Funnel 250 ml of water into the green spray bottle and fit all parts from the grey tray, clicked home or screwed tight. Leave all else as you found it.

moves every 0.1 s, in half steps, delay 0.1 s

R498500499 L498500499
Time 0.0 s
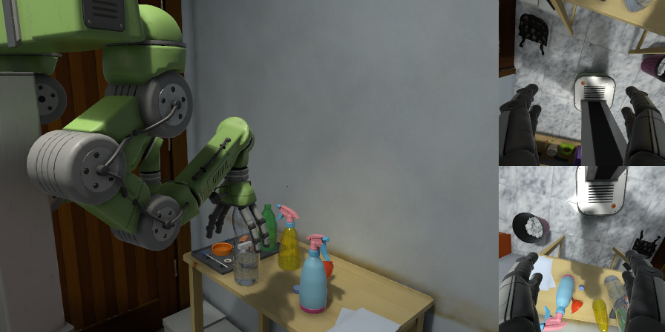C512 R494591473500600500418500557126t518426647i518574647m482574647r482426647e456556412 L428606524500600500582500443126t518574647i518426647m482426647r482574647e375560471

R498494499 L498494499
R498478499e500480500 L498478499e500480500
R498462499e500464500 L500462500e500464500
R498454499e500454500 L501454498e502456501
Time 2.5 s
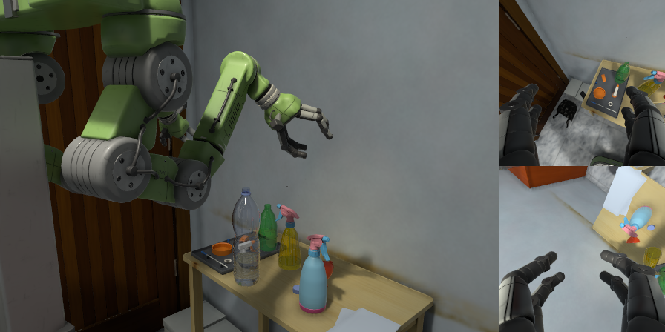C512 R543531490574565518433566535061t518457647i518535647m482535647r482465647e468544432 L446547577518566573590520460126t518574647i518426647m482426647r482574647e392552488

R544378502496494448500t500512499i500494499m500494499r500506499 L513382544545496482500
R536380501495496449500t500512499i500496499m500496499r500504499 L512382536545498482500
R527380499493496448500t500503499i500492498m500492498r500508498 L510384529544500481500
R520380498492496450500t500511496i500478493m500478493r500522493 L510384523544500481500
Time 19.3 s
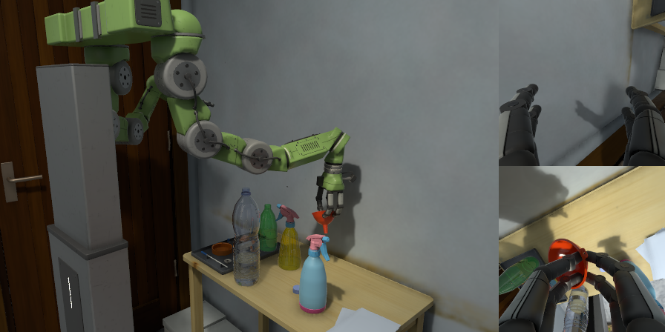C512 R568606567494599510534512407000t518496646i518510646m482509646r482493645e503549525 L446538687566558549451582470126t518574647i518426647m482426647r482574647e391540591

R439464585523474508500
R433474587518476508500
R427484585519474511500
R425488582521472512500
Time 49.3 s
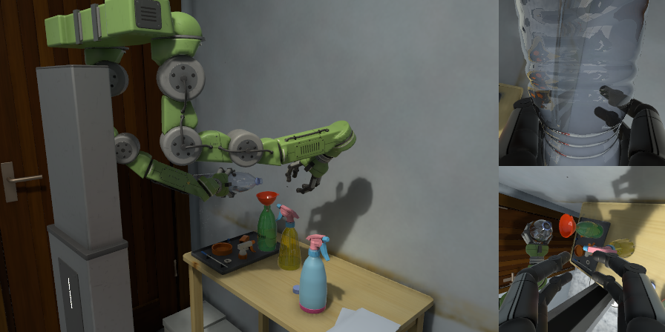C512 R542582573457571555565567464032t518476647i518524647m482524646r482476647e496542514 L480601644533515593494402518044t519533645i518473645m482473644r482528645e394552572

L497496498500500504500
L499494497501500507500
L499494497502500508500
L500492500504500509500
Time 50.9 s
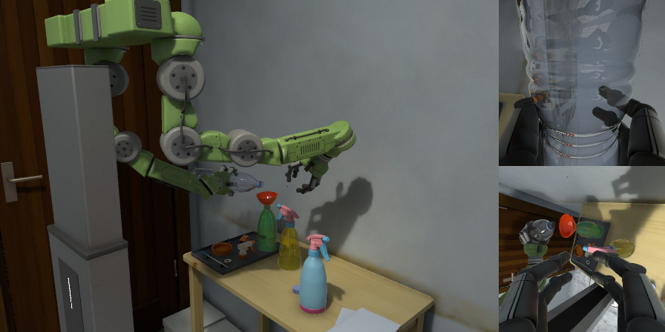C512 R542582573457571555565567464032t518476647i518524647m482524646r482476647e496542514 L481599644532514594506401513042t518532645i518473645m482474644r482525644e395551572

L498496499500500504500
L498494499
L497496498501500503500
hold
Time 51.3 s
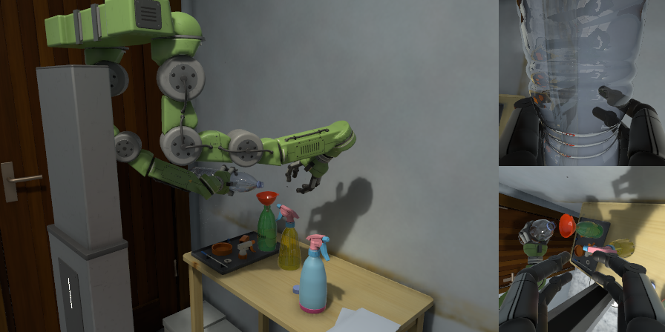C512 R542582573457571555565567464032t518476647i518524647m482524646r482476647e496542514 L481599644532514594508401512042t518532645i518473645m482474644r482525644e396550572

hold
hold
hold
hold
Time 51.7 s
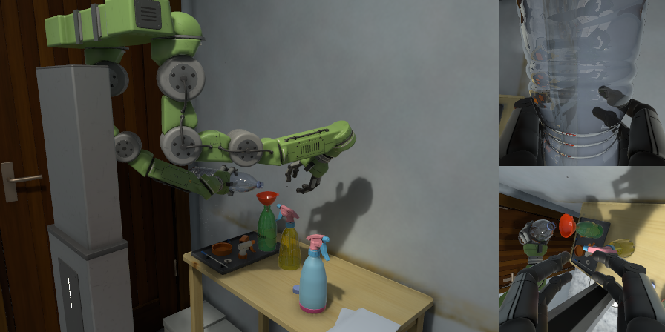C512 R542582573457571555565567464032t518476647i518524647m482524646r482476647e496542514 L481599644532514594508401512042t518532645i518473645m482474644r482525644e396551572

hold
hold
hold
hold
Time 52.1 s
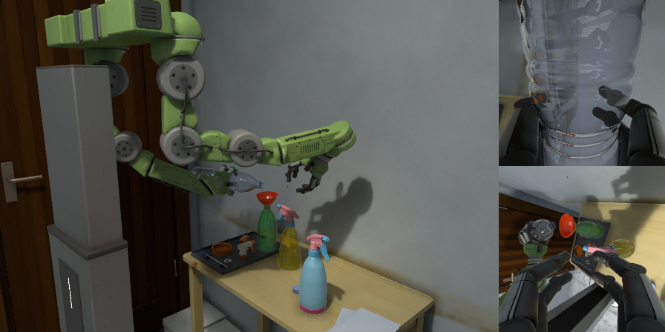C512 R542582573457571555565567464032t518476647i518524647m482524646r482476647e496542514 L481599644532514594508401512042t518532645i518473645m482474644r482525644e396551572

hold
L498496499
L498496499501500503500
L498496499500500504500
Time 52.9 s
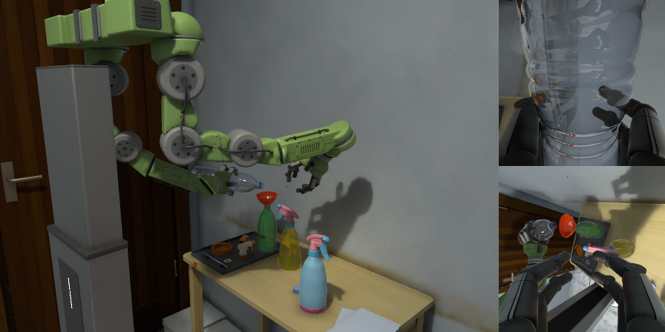C512 R542582573457571555565567464032t518476647i518524647m482524646r482476647e496542514 L481599644532514594510401511042t518532645i518473645m482474644r482525644e396550572

hold
hold
hold
hold
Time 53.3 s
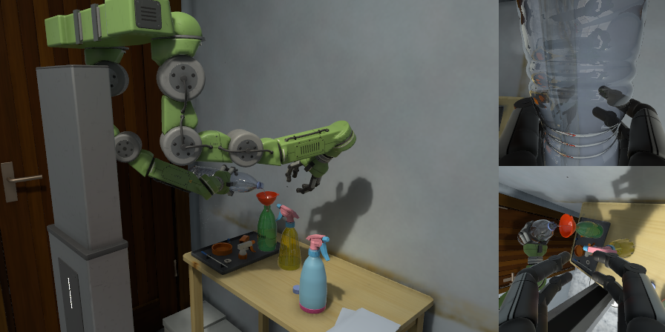C512 R542582573457571555565567464032t518476647i518524647m482524646r482476647e496542514 L481599644532513594510401511042t518532645i518473645m482474644r482525644e396550572

hold
hold
hold
hold
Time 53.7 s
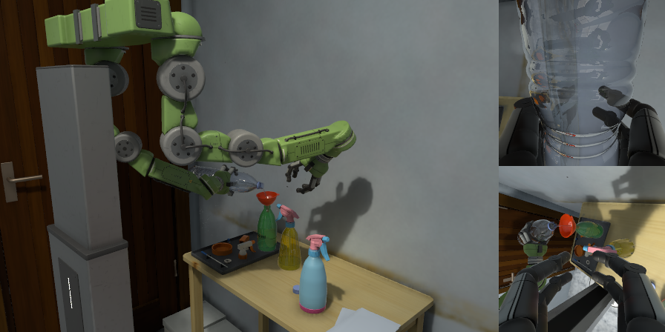C512 R542582573457571555565567464032t518476647i518524647m482524646r482476647e496542514 L481599644532513594510401511042t518532645i518473645m482474644r482525644e396550572

hold
L498496499499500502500
hold
hold
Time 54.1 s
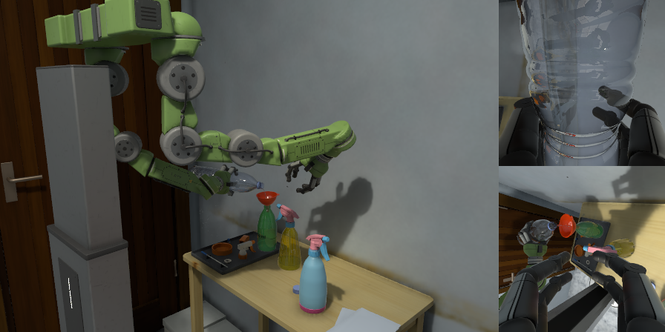C512 R542582573457571555565567464032t518476647i518524647m482524646r482476647e496542514 L481598644532514594510401511042t518532645i518473645m482474644r482525644e396550572

hold
hold
L497496498501500503500
hold
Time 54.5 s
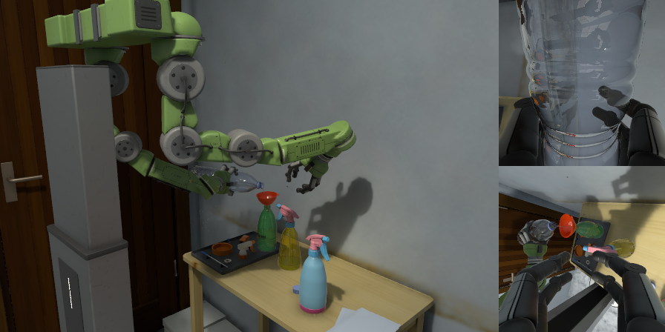C512 R542582573457571555565567464032t518476647i518524647m482524646r482476647e496542514 L481598644532514594510401511042t518532645i518473645m482474644r482525644e396550572

hold
L498498499499500502500
hold
hold
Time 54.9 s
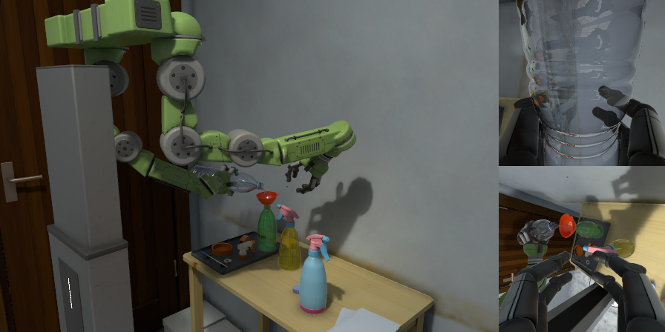C512 R542582573457571555565567464032t518476647i518524647m482524646r482476647e496542514 L481599644532513594511401510042t518532645i518473645m482474644r482525644e396550572

L498496499499500502500
L497494498
hold
hold
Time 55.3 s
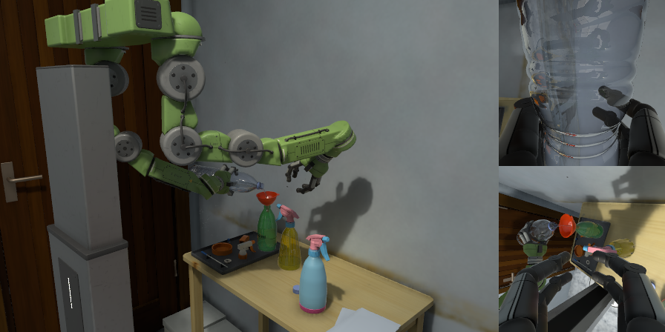C512 R542582573457571555565567464032t518476647i518524647m482524646r482476647e496542514 L481598644532514594512401510042t518532645i518473645m482474644r482525644e396550572

hold
hold
hold
hold
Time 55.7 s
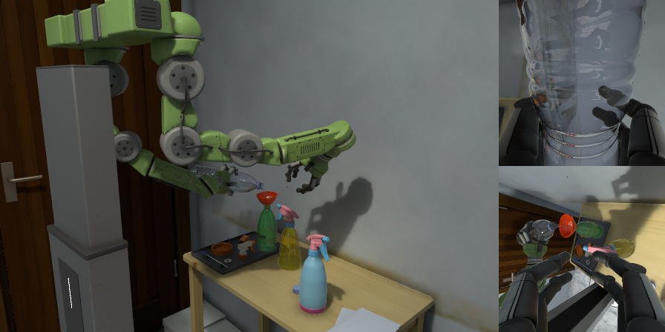C512 R542582573457571555565567464032t518476647i518524647m482524646r482476647e496542514 L481598644532514594512401510042t518532645i518473645m482474644r482525644e396550572

hold
hold
L498496499499500502500
hold
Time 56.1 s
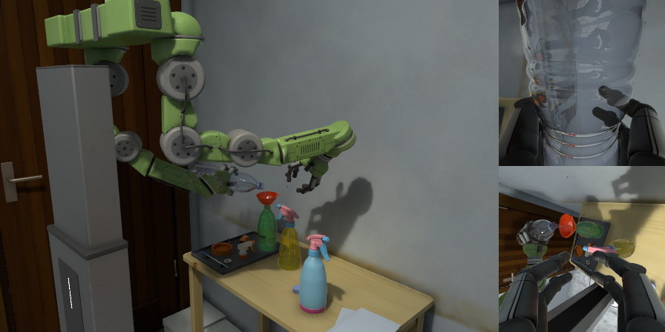C512 R542582573457571555565567464032t518476647i518524647m482524646r482476647e496542514 L481598644532514594512401510042t518532645i518473645m482474644r482525644e396550572

hold
hold
hold
hold
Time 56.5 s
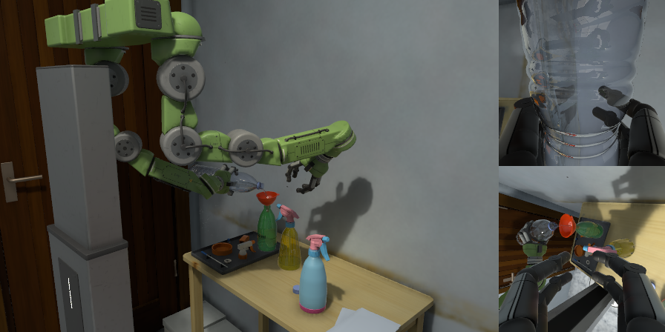C512 R542582573457571555565567464032t518476647i518524647m482524646r482476647e496542514 L481598644531514594512401510042t518532645i518473645m482474644r482525644e396550572

hold
hold
hold
hold
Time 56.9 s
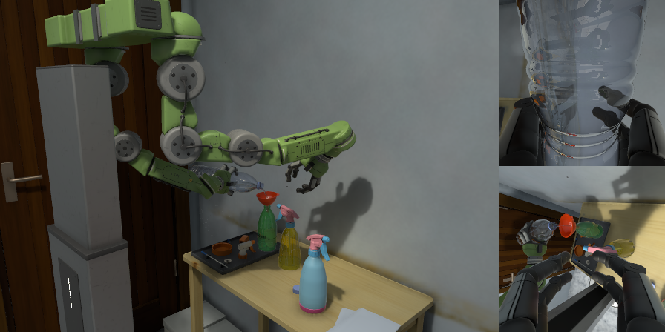C512 R542582573457571555565567464032t518476647i518524647m482524646r482476647e496542514 L481598644531514594512401510042t518532645i518473645m482474644r482525644e396550572

hold
hold
hold
hold
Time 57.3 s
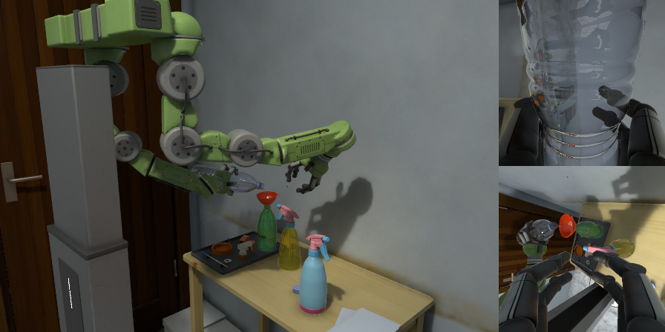C512 R542582573457571555565567464032t518476647i518524647m482524646r482476647e496542514 L481598644531514594512401510042t518532645i518473645m482474644r482525644e396550572

L496496500501500503500
hold
L498496499
hold
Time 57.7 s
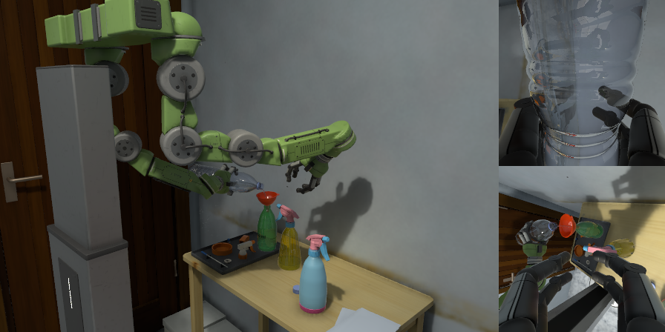C512 R542582573457571555565567464032t518476647i518524647m482524646r482476647e496542514 L481598644531513594513401510042t518532645i518473645m482474644r482525644e396550572

hold
hold
hold
hold
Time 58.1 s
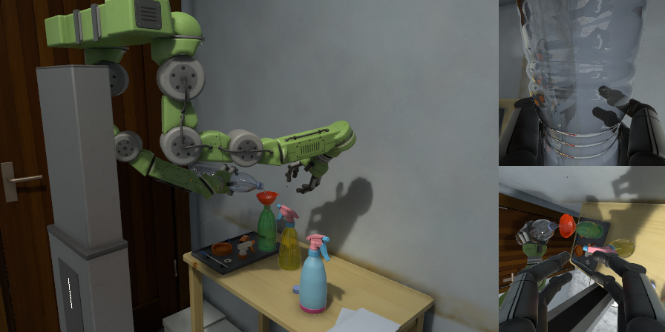C512 R542582573457571555565567464032t518476647i518524647m482524646r482476647e496542514 L481598644531513594513401510042t518532645i518474645m482474644r482525644e396550572

hold
hold
hold
hold
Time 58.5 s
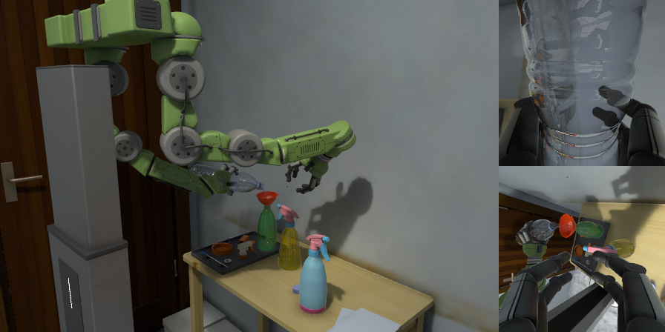C512 R542582573457571555565567464032t518476647i518524647m482524646r482476647e496542514 L481598644531513594513401510042t518532645i518474645m482474644r482525644e396550572

hold
hold
hold
L497496498
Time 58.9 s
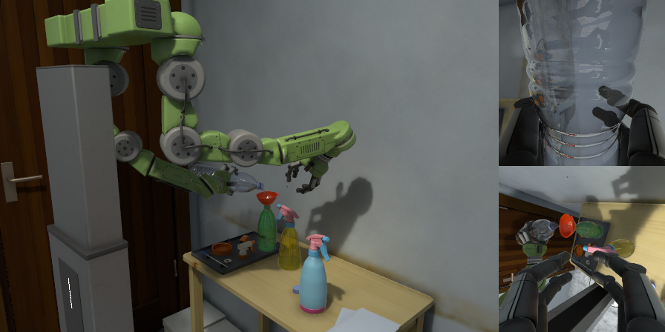C512 R542582573457571555565567464032t518476647i518524647m482524646r482476647e496542514 L481598644531513594513401510042t518532645i518474645m482474644r482525644e396550572

hold
hold
hold
hold
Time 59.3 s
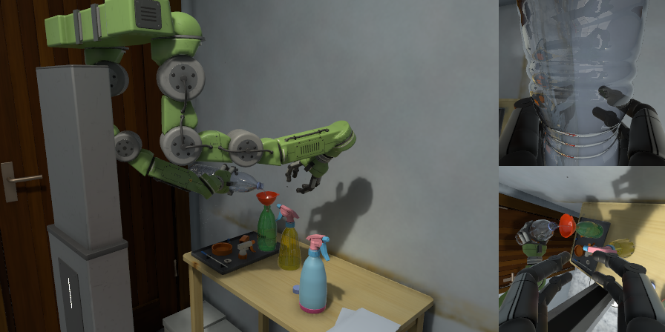C512 R542582573457571555565567464032t518476647i518524647m482524646r482476647e496542514 L481598644531513594513401510042t518532645i518474645m482474644r482525644e396550572

hold
hold
hold
hold
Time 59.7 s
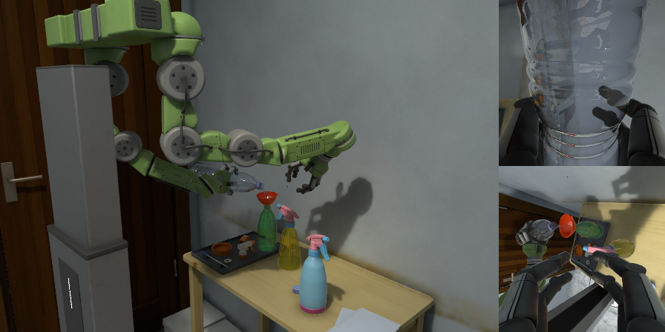C512 R542582573457571555565567464032t518476647i518524647m482524646r482476647e496542514 L481598644531513594513401510042t518532645i518474645m482474644r482525644e396550572

hold
hold
hold
hold
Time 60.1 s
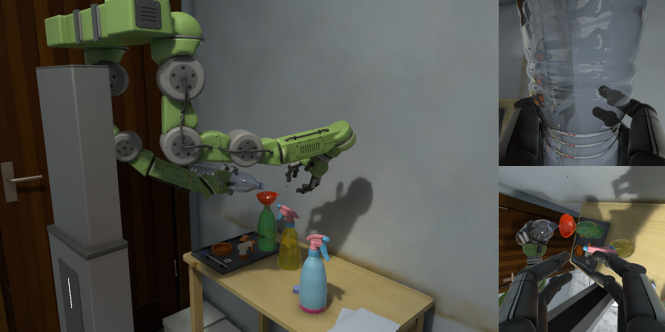C512 R542582573457571555565567464032t518476647i518524647m482524646r482476647e496542514 L481598644531513594513401510042t518532645i518474645m482474644r482525644e396550572

hold
L498496499499500502500
hold
hold
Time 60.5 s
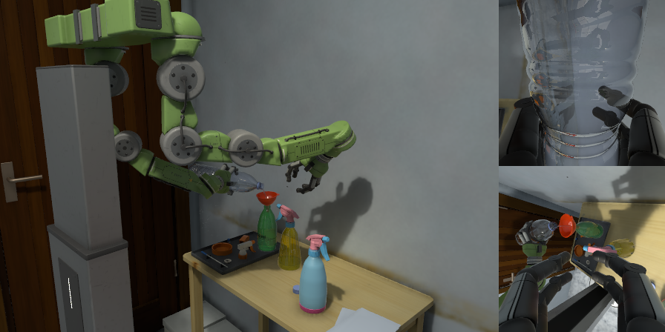C512 R542582573457571555565567464032t518476647i518524647m482524646r482476647e496542514 L481598644531514594514401510042t518532645i518474645m482474644r482525644e396550572

hold
hold
hold
hold
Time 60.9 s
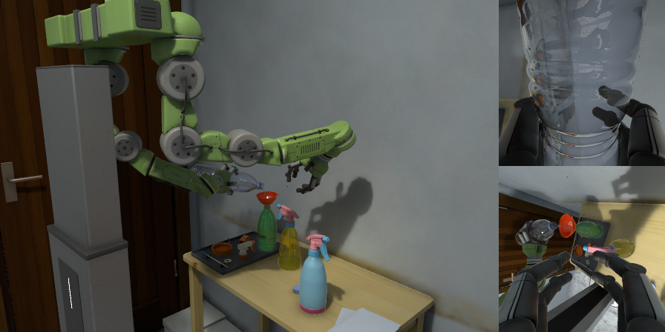C512 R542582573457571555565567464032t518476647i518524647m482524646r482476647e496542514 L481598644531514594514401510042t518532645i518474645m482474644r482525644e396550572

hold
hold
hold
hold
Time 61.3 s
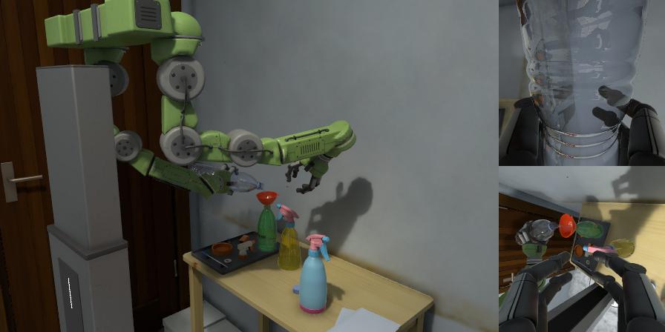C512 R542582573457571555565567464032t518476647i518524647m482524646r482476647e496542514 L481598644531514594514401510042t518532645i518474645m482474644r482525644e396550572

Re502498501 Le496510500
L496496500
L496496500
hold
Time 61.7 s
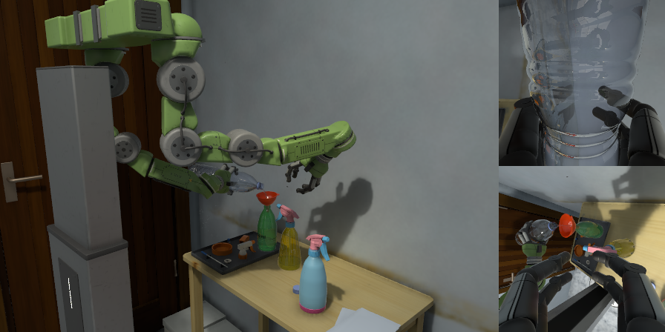C512 R542582573457571555565567464032t518476647i518524647m482524646r482476647e496541514 L481598644531514594514401510042t518532645i518474645m482474644r482525644e395551572

hold
hold
hold
hold
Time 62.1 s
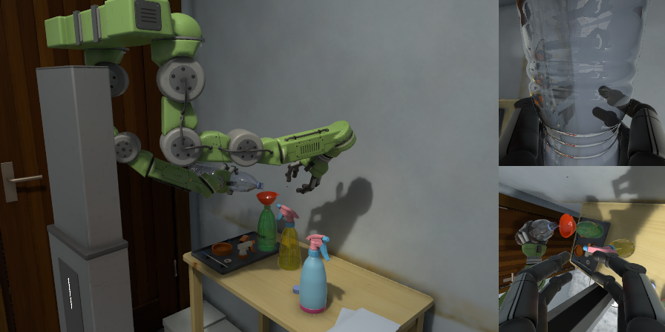C512 R542582573457571555565567464032t518476647i518524647m482524646r482476647e496541514 L481597644531514594514401510042t518532645i518474645m482474644r482525644e395551572

hold
hold
L498496499501500503500
hold
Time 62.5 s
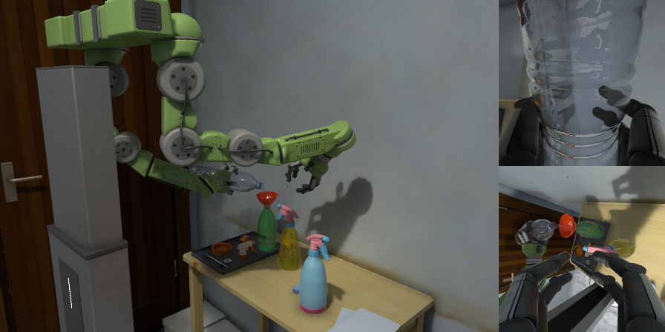C512 R542582573457571555565567464032t518476647i518524647m482524646r482476647e496541514 L481597644531514594514401510042t518532645i518474645m482474644r482525644e395551572

hold
L497498498
hold
hold
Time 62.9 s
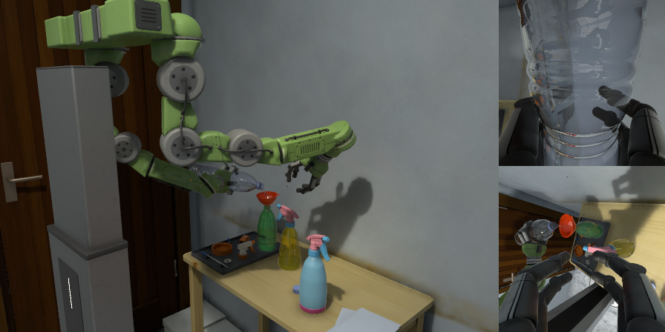C512 R542582573457571555565567464032t518476647i518524647m482524646r482476647e496541514 L481597644531514594515402509042t518532645i518474645m482474644r482525644e395551572

hold
hold
hold
hold
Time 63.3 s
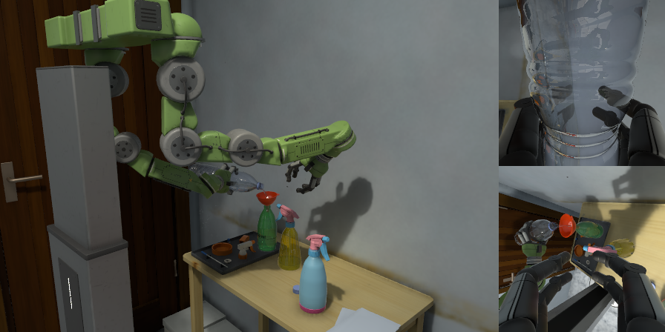C512 R542582573457571555565567464032t518476647i518524647m482524646r482476647e496541514 L481597644531513594515402509042t518532645i518474645m482474644r482525644e395551572

hold
hold
hold
hold
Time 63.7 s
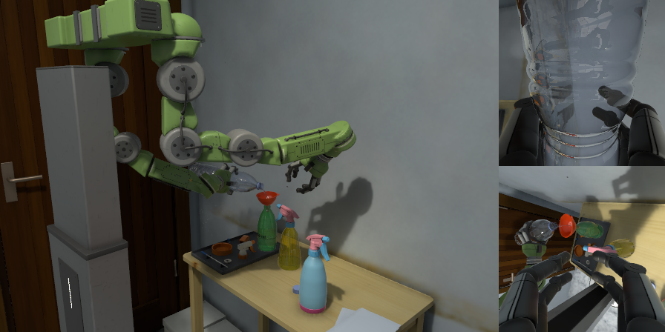C512 R542582573457571555565567464032t518476647i518524647m482524646r482476647e496541514 L481597644531513594515402509042t518532645i518474645m482474644r482525644e395551572

hold
hold
hold
hold
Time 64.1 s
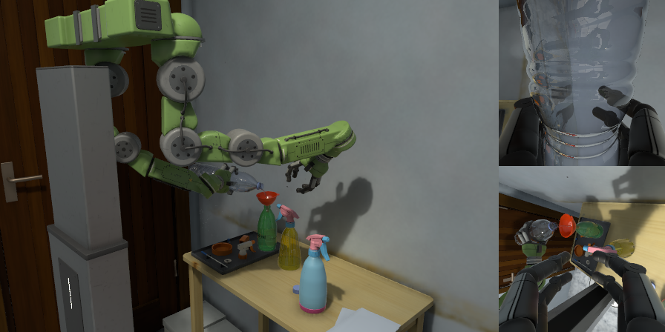C512 R542582573457571555565567464032t518476647i518524647m482524646r482476647e496541514 L481597644531513594515402509042t518532645i518474645m482474644r482525644e395551572

hold
hold
hold
hold
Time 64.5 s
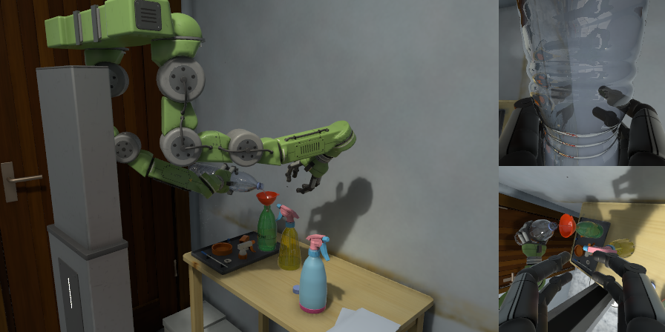C512 R542582573457571555565567464032t518476647i518524647m482524646r482476647e496541514 L481597644531513594515402509042t518532645i518474645m482474644r482525644e395551572

hold
hold
hold
hold
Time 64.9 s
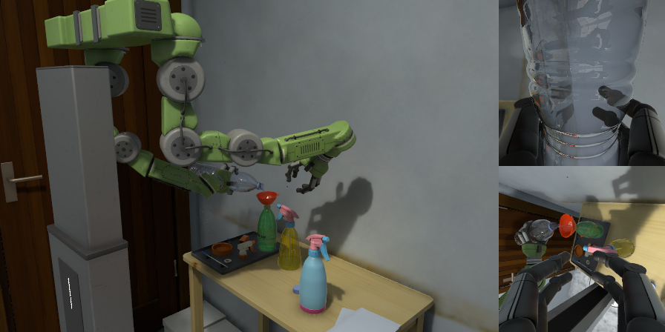C512 R542582573457571555565567464032t518476647i518524647m482524646r482476647e496541514 L481597644531513594515402509042t518532645i518474645m482474644r482525644e395551572

hold
hold
hold
hold
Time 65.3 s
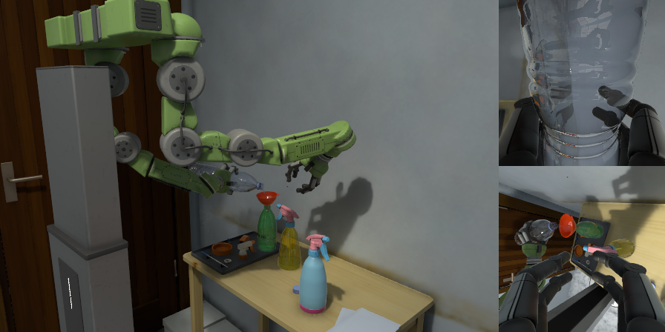C512 R542582573457571555565567464032t518476647i518524647m482524646r482476647e496541514 L481597644531514594515402509042t518532645i518474645m482474644r482525644e395551572

hold
hold
hold
hold
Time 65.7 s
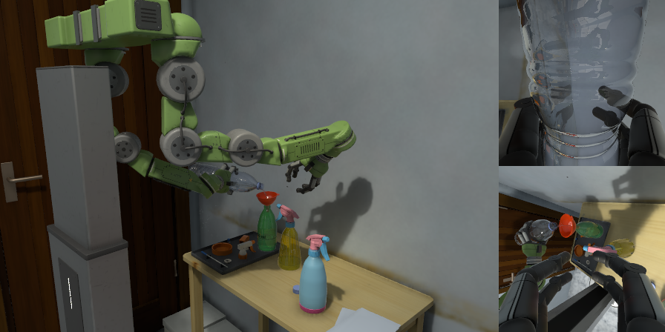C512 R542582573457571555565567464032t518476647i518524647m482524646r482476647e496541514 L481597644531514594515402509042t518532645i518474645m482474644r482525644e395551572

hold
hold
hold
hold
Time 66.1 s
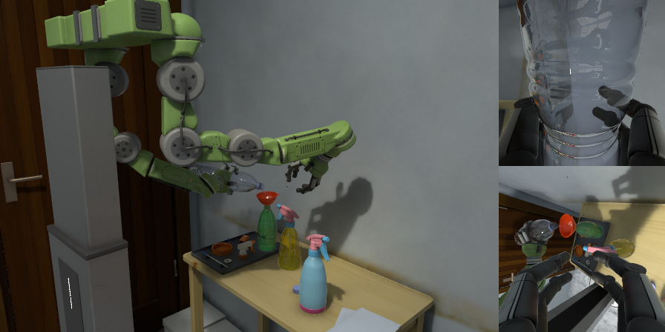C512 R542582573457571555565567464032t518476647i518524647m482524646r482476647e496541514 L481597644531514594515402509042t518532645i518474645m482474644r482525644e395551572

hold
hold
hold
hold
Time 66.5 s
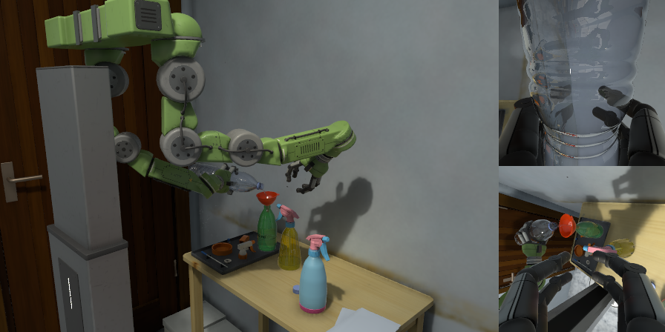C512 R542582573457571555565567464032t518476647i518524647m482524646r482476647e496541514 L481597644531514594515402509042t518532645i518474645m482474644r482525644e395551572

hold
hold
hold
hold
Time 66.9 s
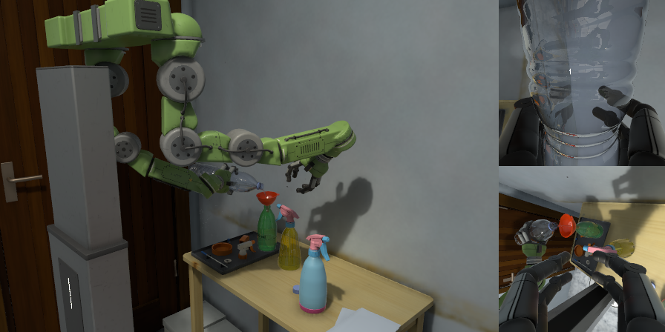C512 R542582573457571555565567464032t518476647i518524647m482524646r482476647e496541514 L481597644531514594515402509042t518532645i518474645m482474644r482525644e395551572

hold
hold
hold
hold
